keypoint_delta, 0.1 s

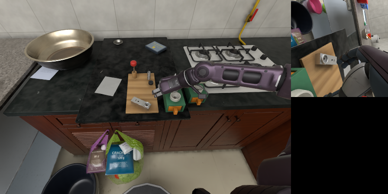R 78 431 384, -15 87 47, -96 -2 -28, 63, tips 13 1 105, 20 77 106, 5 77 106, -8 33 55, -18 33 50. Base. Head -11 50. Camera 540, 0 77 64, 100 0 0

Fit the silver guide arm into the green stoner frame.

R491501503476501506487501479t500500499i500500500m500501500r500500500l500500500 B500500500
